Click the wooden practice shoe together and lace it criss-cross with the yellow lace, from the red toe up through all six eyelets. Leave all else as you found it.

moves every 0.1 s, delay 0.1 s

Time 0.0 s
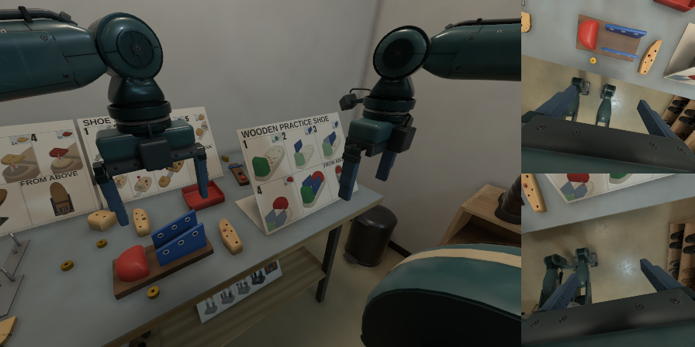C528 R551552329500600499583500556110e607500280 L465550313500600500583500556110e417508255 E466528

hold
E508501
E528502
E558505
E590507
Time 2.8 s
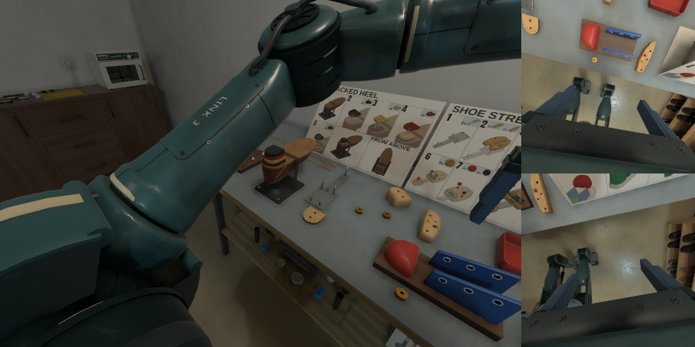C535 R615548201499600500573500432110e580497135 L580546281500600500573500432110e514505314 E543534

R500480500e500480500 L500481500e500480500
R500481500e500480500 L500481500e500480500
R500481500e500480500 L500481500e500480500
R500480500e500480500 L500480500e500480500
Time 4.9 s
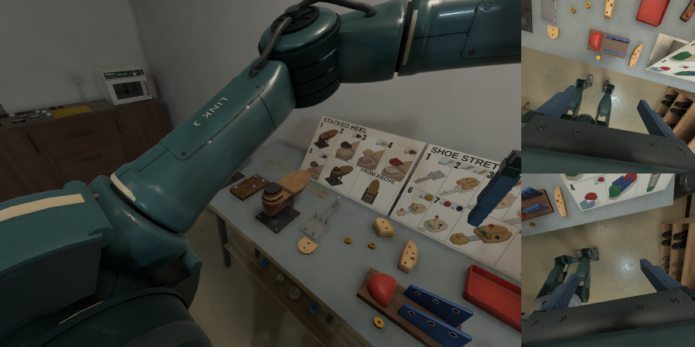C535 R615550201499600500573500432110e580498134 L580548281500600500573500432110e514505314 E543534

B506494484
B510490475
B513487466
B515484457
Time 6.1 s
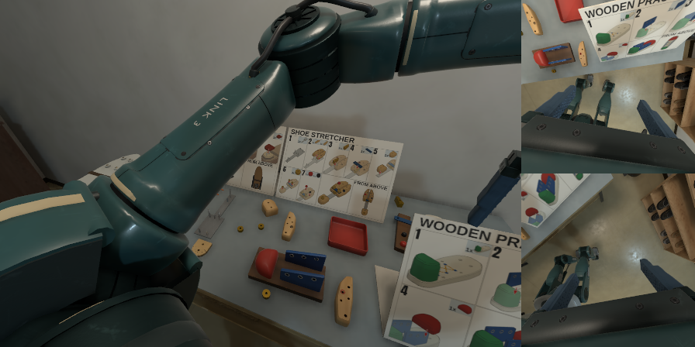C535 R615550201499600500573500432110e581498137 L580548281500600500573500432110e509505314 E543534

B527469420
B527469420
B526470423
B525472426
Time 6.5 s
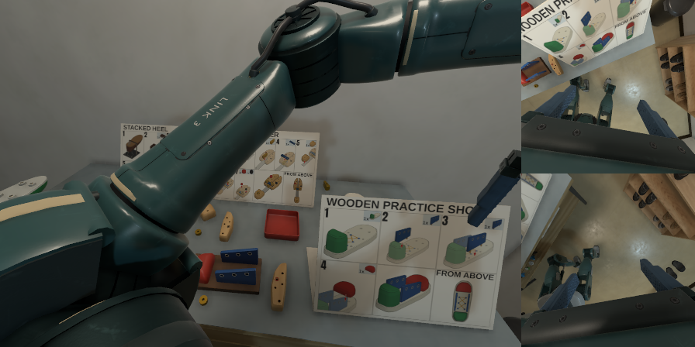C535 R615550201499600500573500432110e581498137 L580548281500600500573500432110e509505314 E543534

B524474431
B522476436
B520478442
B518480448
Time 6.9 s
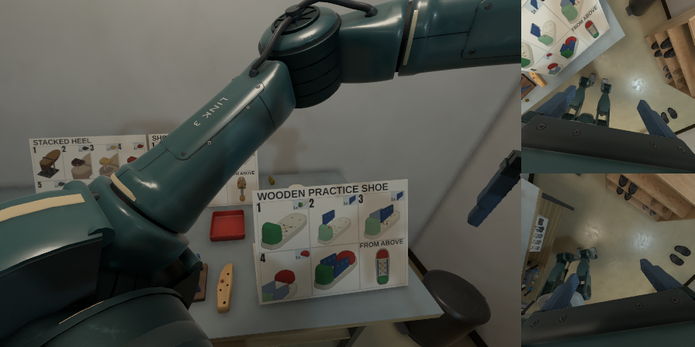C535 R615550201499600500573500432110e580498136 L580548281500600500573500432110e510505314 E543534

B515484456
B512487465
B509490474
B506494483
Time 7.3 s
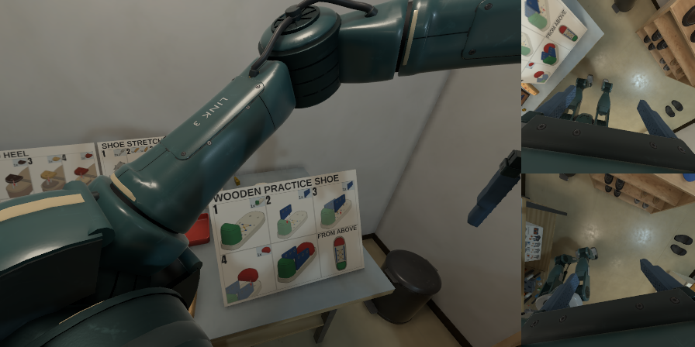C535 R615550201499600500573500432110e580498135 L580548281500600500573500432110e512505314 E543534

B503498492
hold
hold
hold
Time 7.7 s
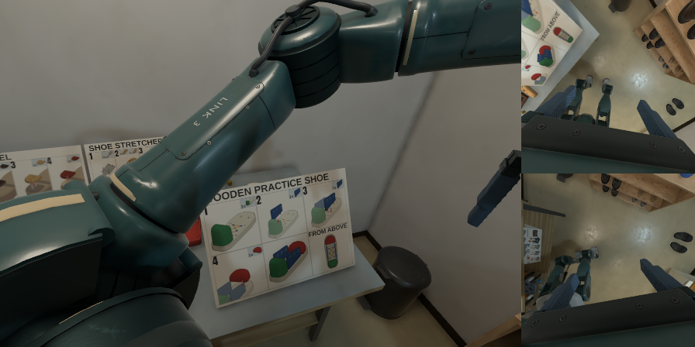C535 R615550201499600500573500432110e580498134 L580548281500600500573500432110e514505314 E543534

hold
hold
hold
L496501506500496500500
L490502514500491500496
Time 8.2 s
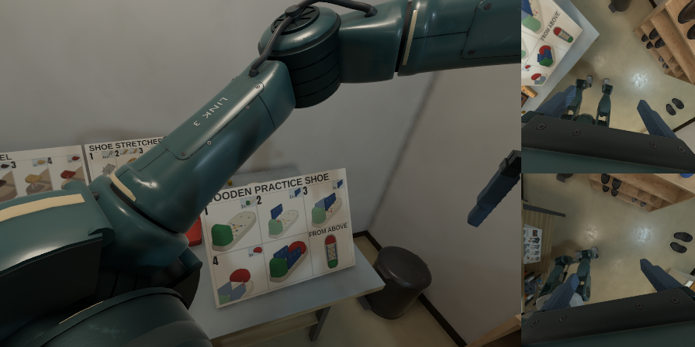C535 R615550201499600500573500432110e580498134 L580548281500600500573500432110e514505314 E543534

L482503526500484500500
L475505536500478500493
L472506542500475500500e465500526
L471506543500474501497e463499523
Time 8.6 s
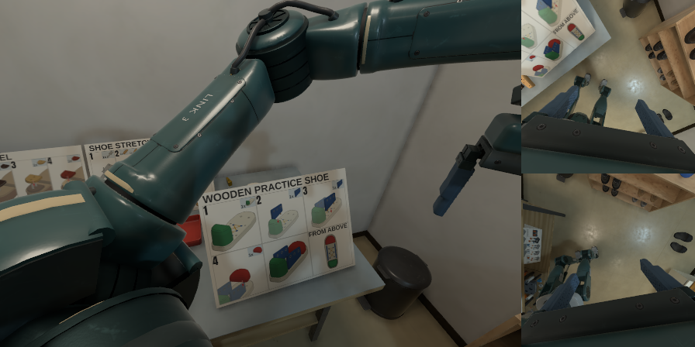C535 R615550201499600500573500432110e580498134 L572549293501600500589500454103e501506325 E543534

L470505543500473501500
L470505543500473500496
L470506543500473500500
L470506543500473501497
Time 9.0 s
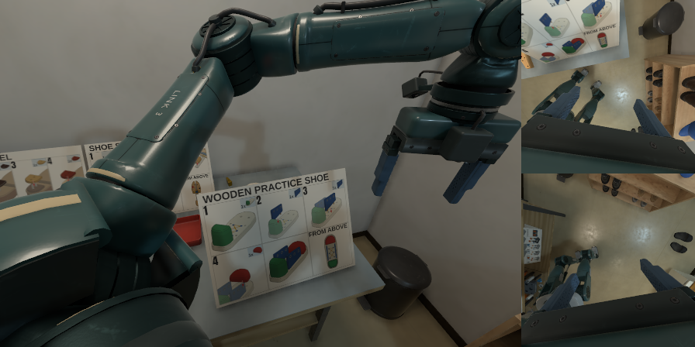C535 R615550201499600500573500432110e580498134 L559552313501600500600499494096e484507334 E543534

L471506543500473501500e466504510
L471506543500473501497e466503508
L470505543500473500500e468505507
L470505544500473500497e469507506
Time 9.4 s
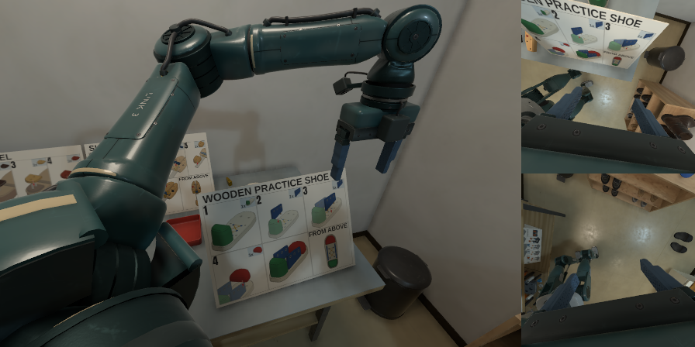C535 R615550201499600500573500432110e580498134 L548554329500600500596500530090e473509337 E543534

L470506544500473501500e472508504
L471506543501474501497e475508503
L470506543501474501500e477508502
L470506543500473500497e479507501
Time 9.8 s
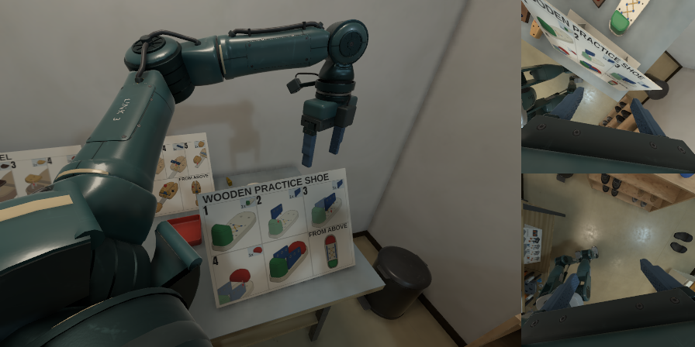C535 R615550201499600500573500432110e580498134 L533557351500600500572500569084e458513339 E543534

L471506543500473500500
L471506543501473501496
L470507543501473501500
L471510542501474500500
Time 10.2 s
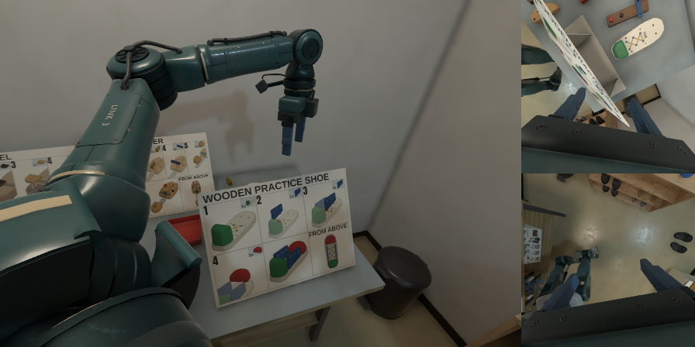C535 R615549201499600500573500432110e580498134 L522559367500600499543501590077e453516340 E543534

L474520537500474500500
L478529531500476500497e494510502
L485538520501480501500e494511502
L491544510501485501500e494514502
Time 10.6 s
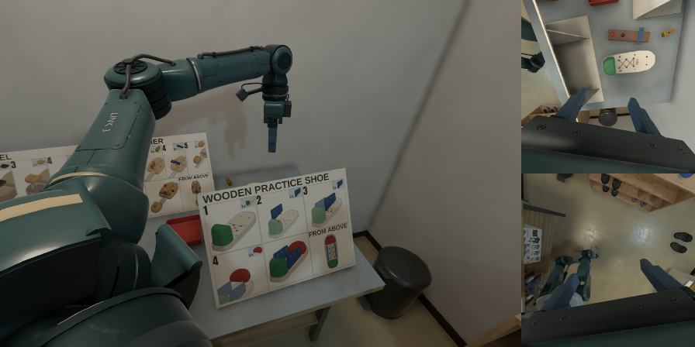C535 R615549201499600500573500432110e580498134 L510567384500600499505501600074e449520341 E543534

L496548502501489500500e495516503
L499547498501492500500e496517503
L501546496500494500500e498515502
L501547495500494500500e502514503
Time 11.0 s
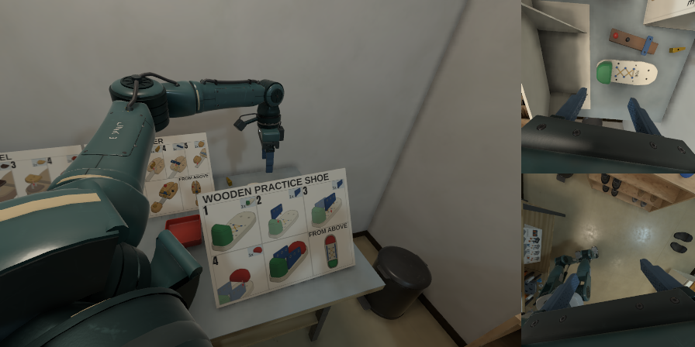C535 R615550201499600500573500432110e580498134 L508590386500600500485500599074e448529342 E543534

L502547495500494500500e502515502
L501545495500494499500e504514503
L501536496500495499500
L501525497501497500500
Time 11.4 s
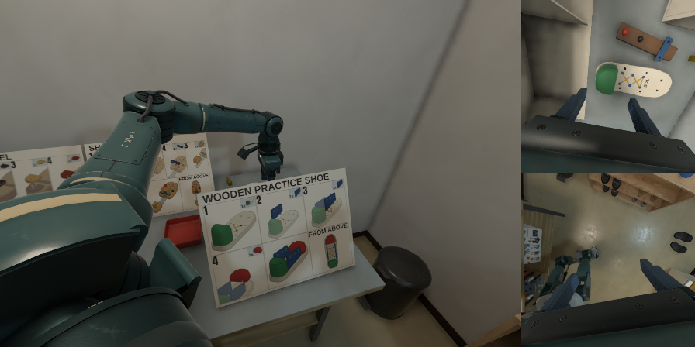C535 R615549201499600500573500432110e580498134 L509608384500600499477501597074e449533343 E543534

L501512498501498500500
L500503499
hold
hold
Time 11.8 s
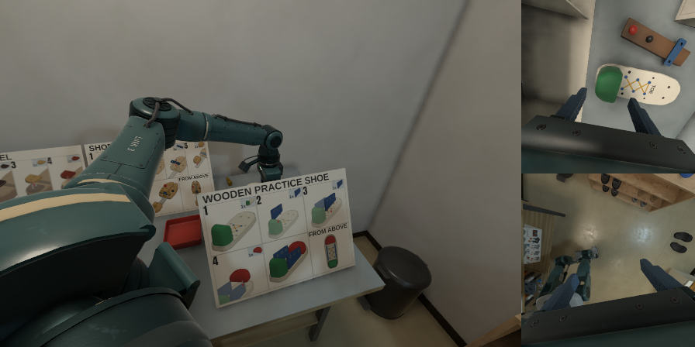C535 R615550201499600500573500432110e580498134 L509615383500600500474500597074e450536343 E543534

hold
L500500500
L499504499
L498512498500501500500
L498520498
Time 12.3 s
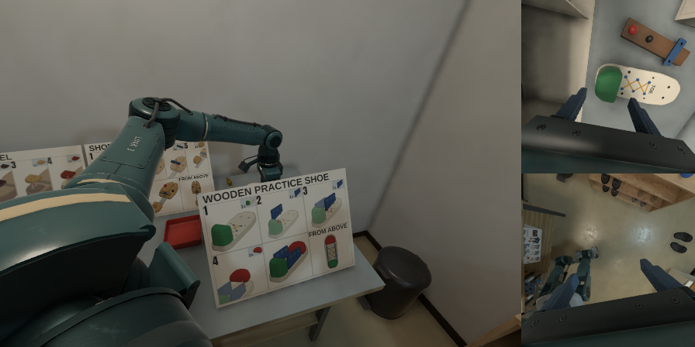C535 R615550201499600500573500432110e580498134 L509615383500600500474500597074e449536343 E543534

L498525498
L499526499
L500526500
L500524500
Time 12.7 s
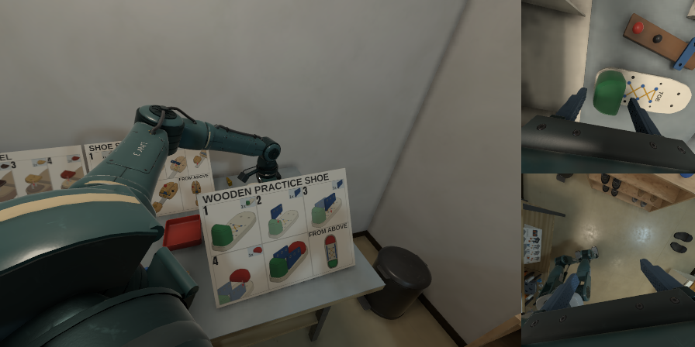C535 R615550201499600500573500432110e580498134 L508625382500600500475500597074e451540344 E543534

L499520500
L500514500501500499460
L500506500501500499460
L500501500500500500460
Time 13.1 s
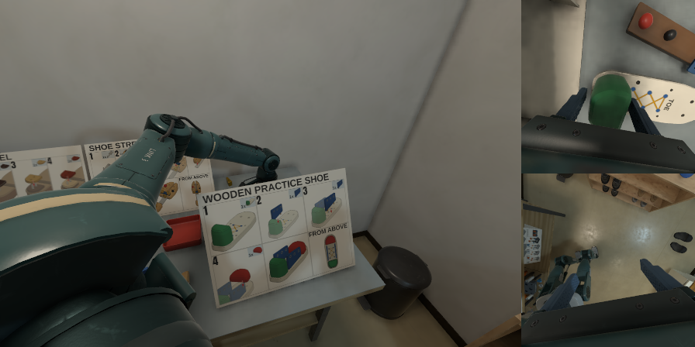C535 R615550201499600500573500432110e580498134 L508634382501600501475500597064e453544344 E543534

L500499500500500500460
L500500500500500500490
L500500500500500500490
L500496500500500500490
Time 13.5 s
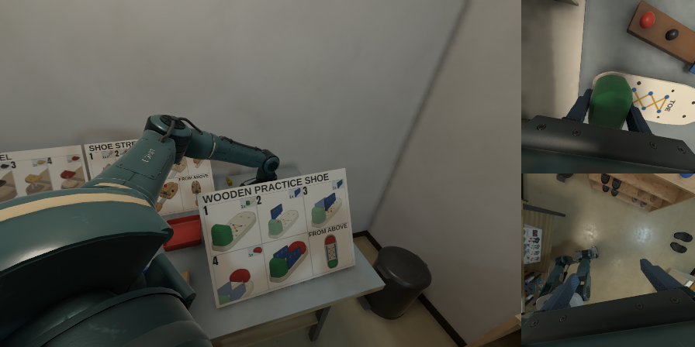C535 R615550201499600500573500432110e580498134 L508634382501600500475500597055e453544344 E543534

L500489500e498492500
L499477503500502500500e495488500
L497464509501504500500e491485498
L494453513501507500500e489484498
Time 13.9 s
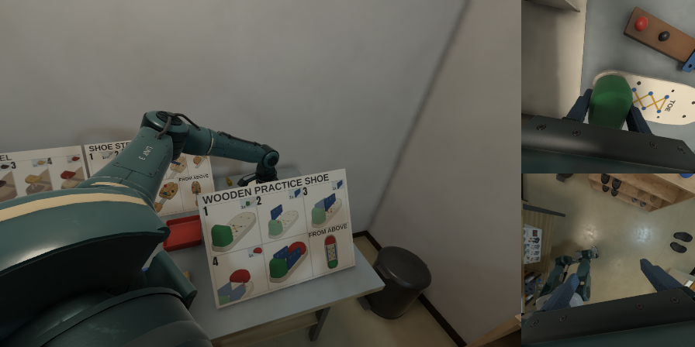C535 R615550201499600500573500432110e580498134 L507626384501600499478501597055e451540344 E543534

L490449515501509500500e487483497
L485452514502513500500e485483496
L475457513502519500500
L466467511501526500500
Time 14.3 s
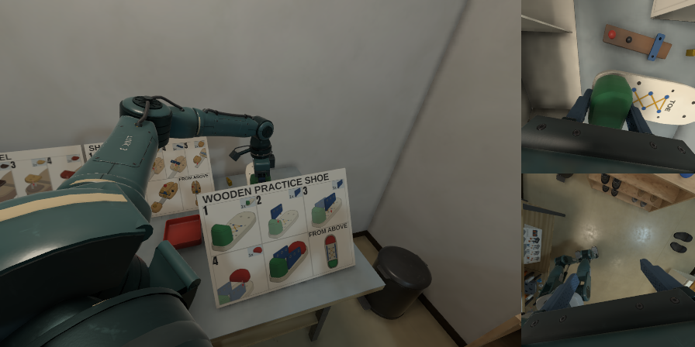C535 R615549201499600499573500432110e580498134 L500606390501600500499500600055e443534342 E543534

L459480508501531500500
L457490505501532501500
L456492504501533501500
L456492505501533500500
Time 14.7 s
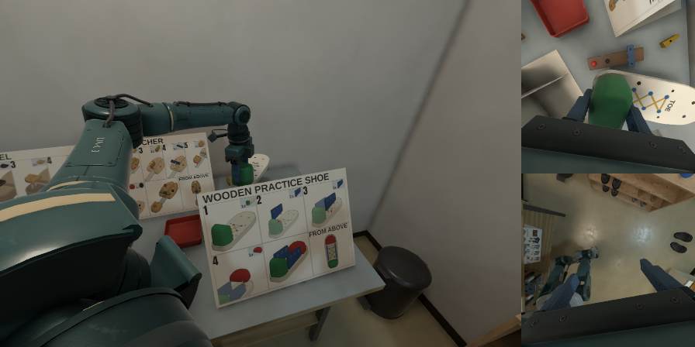C535 R615549201499600499573500432110e580498134 L484600392501600499540500592055e434534338 E543534

L456492505501533500500
L456492504501533500500
L456492504501533499500
L456492504501533499500
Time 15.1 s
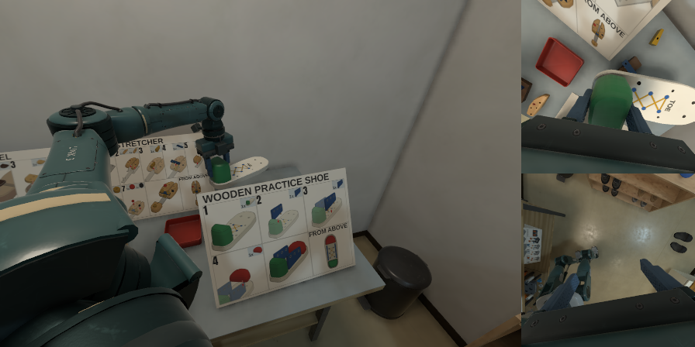C535 R615549201499600500573500432110e580498134 L464597394500600500580500560055e423537333 E543534

L456492504501533500500
L457492505501533500500
L456492505501533499500
L457492504501532499500
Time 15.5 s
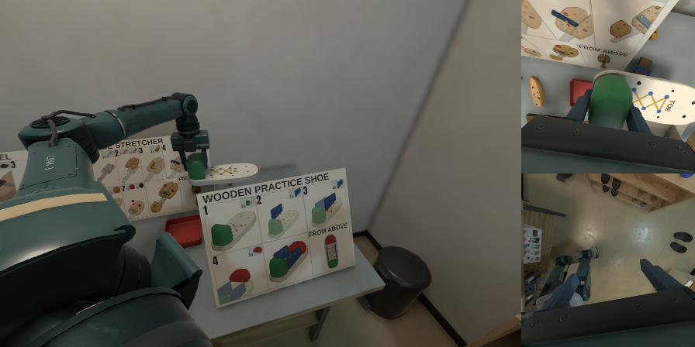C535 R615549201499600500573500432110e580498134 L445595396500600500599500514055e415540328 E543534

L458493504500531499500
L466493503500526499500
L477495502501518499500
L488496501501510500500
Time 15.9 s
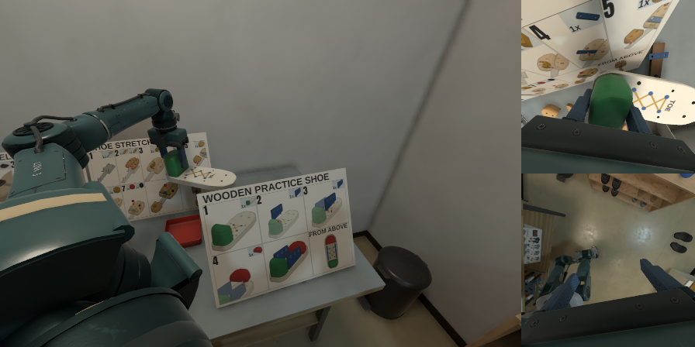C535 R615549201499600500573500432110e580498134 L428592398500600500596500471055e411541324 E543534

hold
hold
L501498499499500498500
hold
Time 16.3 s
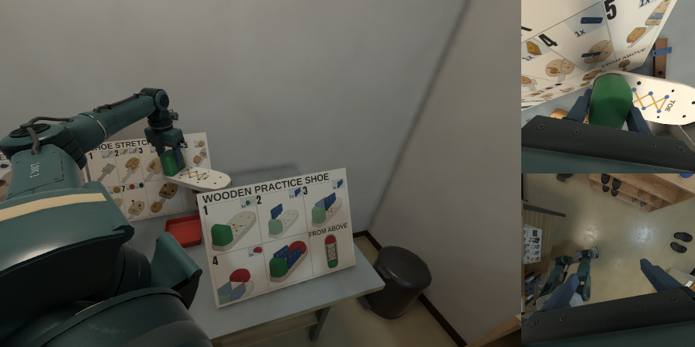C535 R615549201499600499573500432110e580498134 L426592398500600501594501466055e410541324 E543534

hold
B499501501
B497503502
B494507505
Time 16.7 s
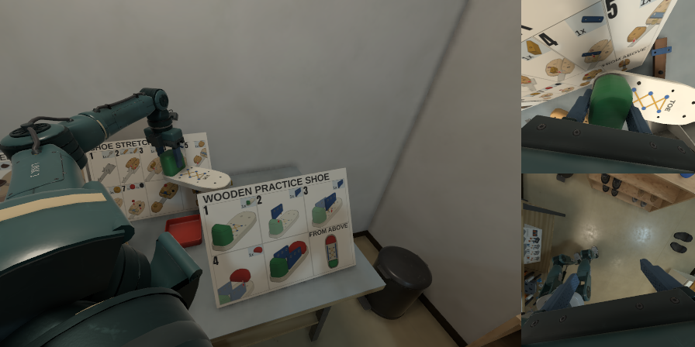C535 R615549201499600499573500432110e580498134 L426592398500600500594500466055e411541324 E543534

B491510507
B488513510
B485517512
B482520515
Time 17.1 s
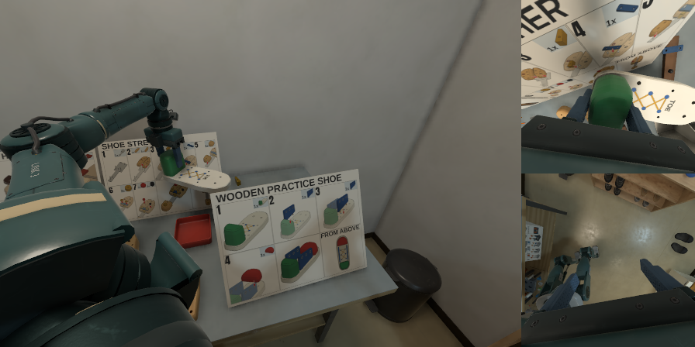C535 R615549201499600500573500432110e580498134 L426592398500600500594500466055e410541324 E543534

B479523517
B477525518
B475527520
B472530522
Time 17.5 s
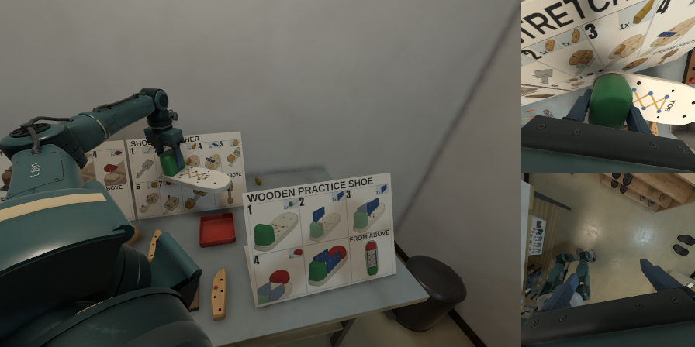C535 R615549201499600499573500432110e582498134 L426592398500600500594500466055e413541324 E543534

B470532524
B469533525
B468535526
B466536527
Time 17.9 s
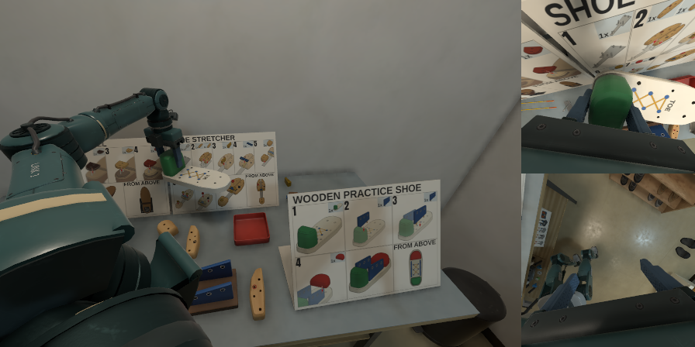C535 R615549201499600499573500432110e580498134 L426592398500600500594500466055e410541324 E543534

B465537527
B465537528
B465538528
B464538528
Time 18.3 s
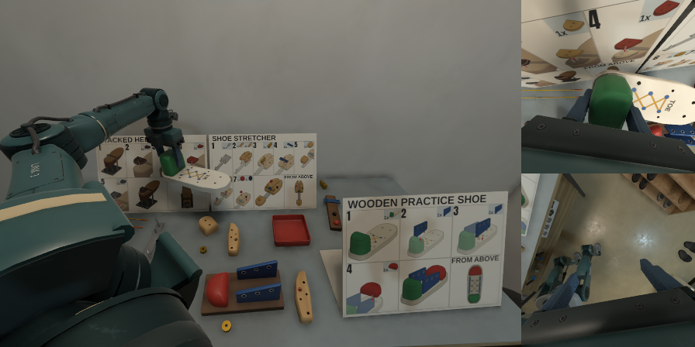C535 R615549201499600499573500432110e582498133 L426592398500600500594500466055e415541325 E543534

B464538528
B466537527
B467536527
B468534526
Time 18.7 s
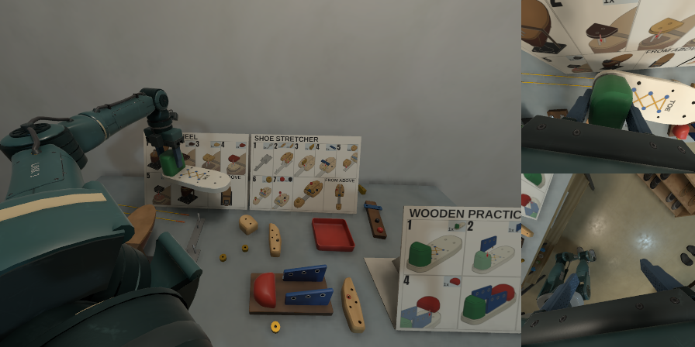C535 R615549201499600499573500432110e582498133 L426592398500600500594500466055e415541325 E543534

B469533525
B470532523
B472530522
B475527520
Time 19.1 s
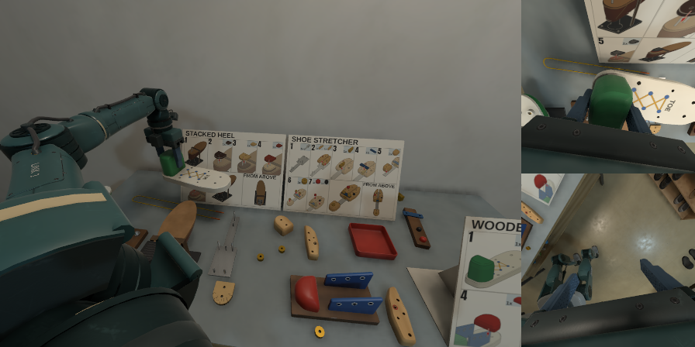C535 R615549201499600499573500432110e581498134 L426592398500600500594500466055e411541324 E543534

B477524518
B480522516
B483519514
B485516512
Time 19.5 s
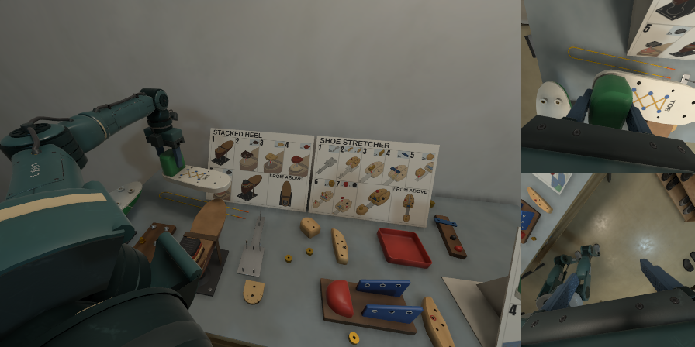C535 R615549201499600499573500432110e581498134 L426592398500600501594500466055e413541324 E543534

L501498500 B488513510
B491510507
B495506504
B498503502
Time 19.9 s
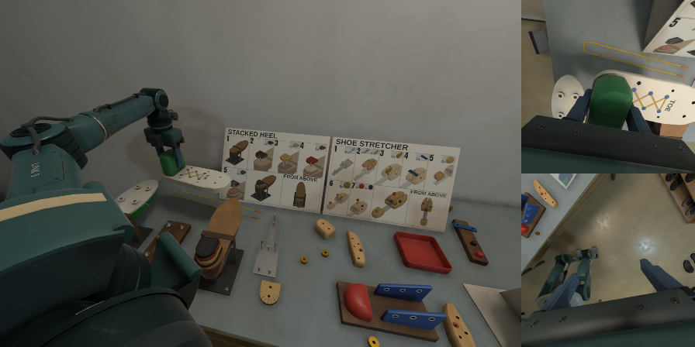C535 R615549201499600499573500432110e581498134 L426592398500600500594500466055e412541324 E543534

hold
hold
hold
hold
L496506498500499499500
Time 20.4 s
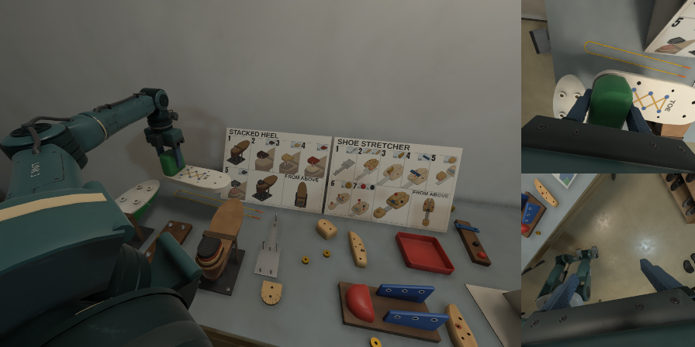C535 R615549201499600499573500432110e580498134 L426592398500600500594500466055e411541324 E543534

L492514496500498499500
L490523495499498499500
L492528495499499498500
L495530497
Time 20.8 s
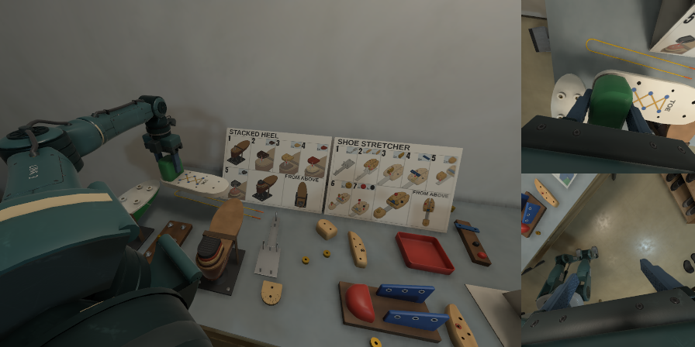C535 R615549201499600500573500432110e580498134 L424599397500600500595500468055e409542323 E543534

L498529498
L501528499
L503527499
L505525498
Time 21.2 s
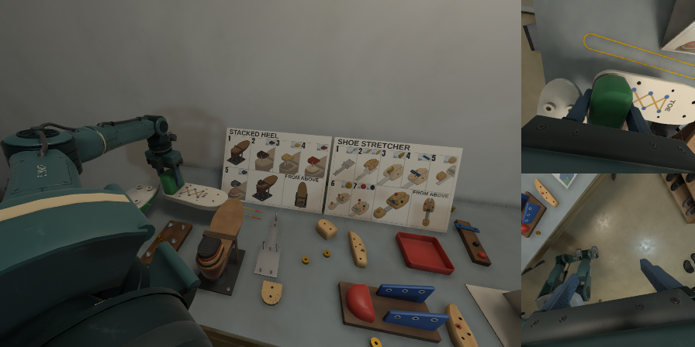C535 R615549201499600500573500432110e580498134 L422613396501600500595499468055e410543323 E543534

L507524496
L505523497500500499500
L502522499
L500519499
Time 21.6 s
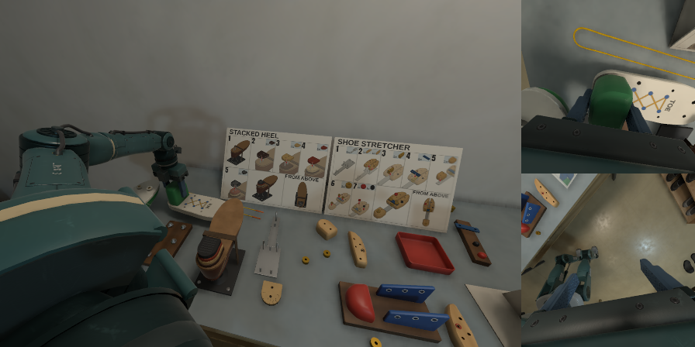C535 R615549201499600500573500432110e580498134 L425626396501600500595499468055e414544326 E543534

L500516499
L500512500
L500508500
L501503499
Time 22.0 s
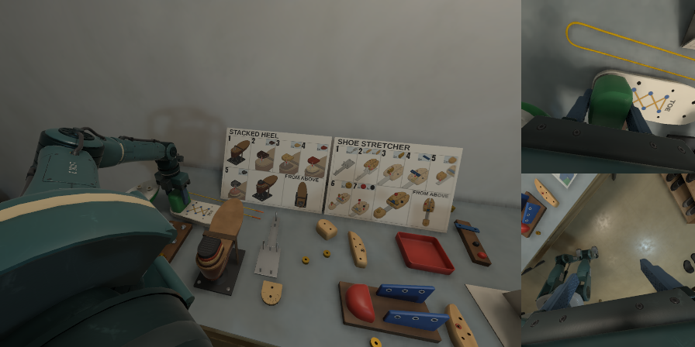C535 R615549201499600500573500432110e580498134 L425633396501600500595499468055e416545328 E543534

L501501499500500500510
hold
hold
hold
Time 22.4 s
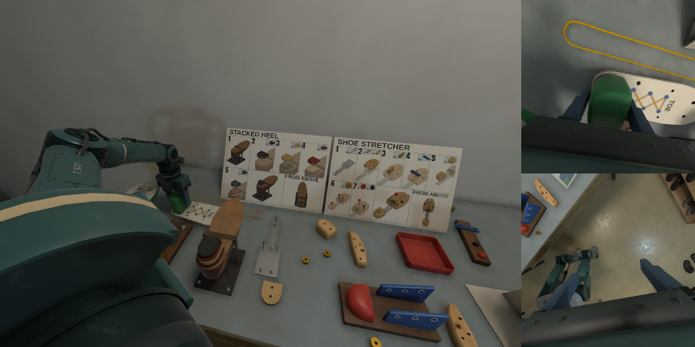C535 R615549201499600500573500432110e580498134 L425635396501600500595499468065e417545329 E543534

L499500500
hold
hold
hold
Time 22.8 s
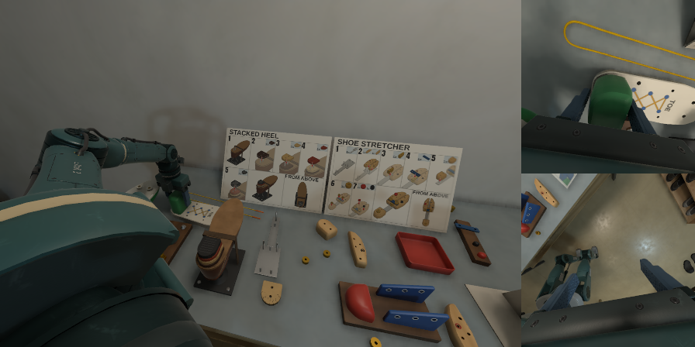C535 R615549201499600500573500432110e580498134 L425635396501600500595499468065e416545329 E543534

L500490500
L500479500
L500466499
L502456499
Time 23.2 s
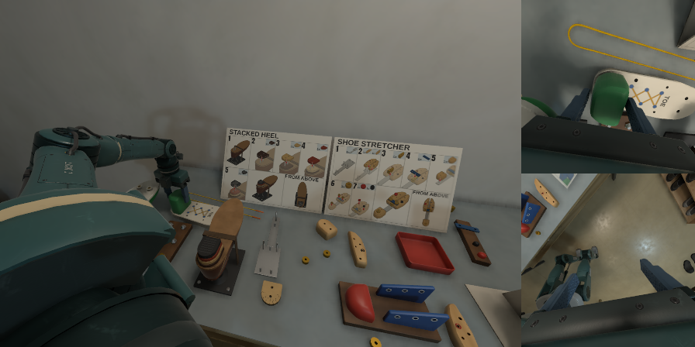C535 R615549201499600500573500432110e580498134 L425628396501600500595499468065e414544327 E543534

L503450499
L508452496500502500497
L521466488499505500500
L534481481499508500500
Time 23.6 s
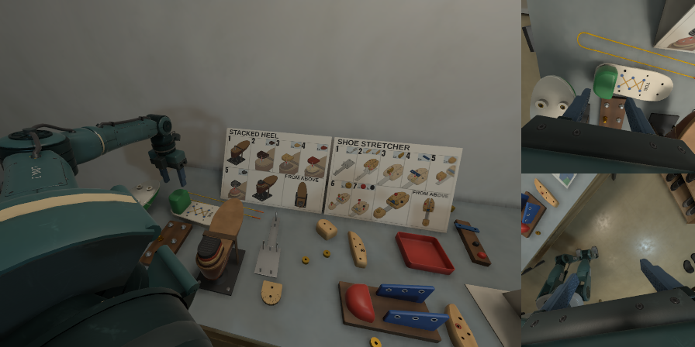C535 R615549201499600500573500432110e580498134 L427608394501600501594499466062e408543322 E543534

L542492476500511500500
L545498473500512500496
L546501472499511500500
L547502473499511500497
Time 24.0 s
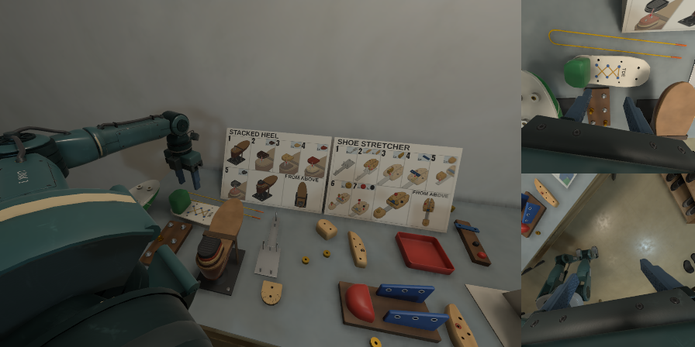C535 R615549201499600500573500432110e580498135 L448605382500600501587500450058e406543319 E543534

L547502473499512500500
L547501472500512499500
L547501472500512499500
L547501473499512500495
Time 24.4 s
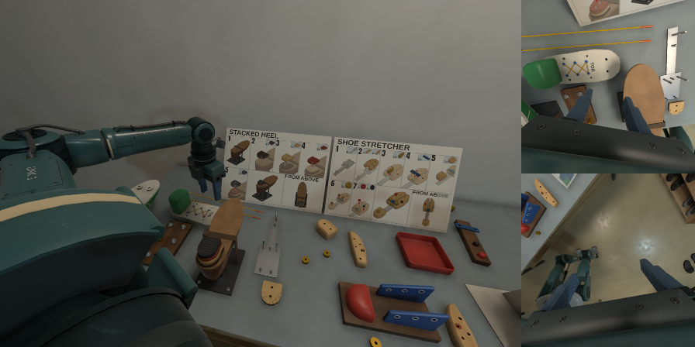C535 R615549201499600499573500432110e580498134 L466605371501600501578500437055e408543321 E543534

L547501473499512500500
Re500500500 L546501473500512500500e521494518
L546501473500511499500
L546500474500511499495
